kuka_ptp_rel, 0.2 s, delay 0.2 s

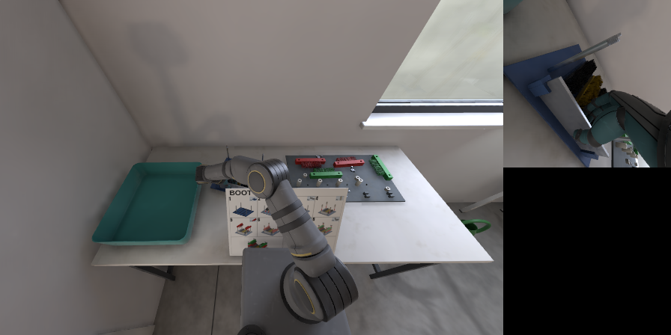R joints -25 60 29 76 -71 73 95, 483 251 57, -16 -33 -93, 93 -38 -3, 19, tips 13 23 105, 20 55 105, 6 55 105. Torso joints 581. Base. Head 0 50. Camera 17 160 749, 64 0 -77, 0 -100 0

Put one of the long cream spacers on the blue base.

PTP_REL {A1 0.94, A2 -3.62, A3 0.74, A4 1.35, A5 1.65, A6 1.33, A7 -1.86}
GRIP(29.1)
SET_thumb({thumb_x -0.1, thumb_y -2.5, thumb_z -0.5})
SET_index({index_x 0.0, index_y 2.4, index_z 0.0})
SET_middle({middle_x 0.0, middle_y 3.1, middle_z 0.0})
